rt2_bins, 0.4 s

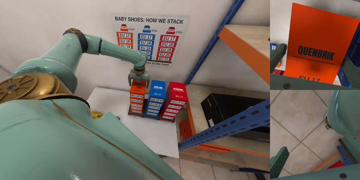R 26 -310 561, 0 1 -100, 1 100 1, 110. L 429 313 1037, 0 0 -100, 51 -86 0, 110. Base. Head 41 50. Camera 86 50 1507, 48 42 -77, 65 -76 0

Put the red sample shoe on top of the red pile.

0 128 128 128 128 128 128 0 86 88 160 128 129 193 1 128 128 128 128 128
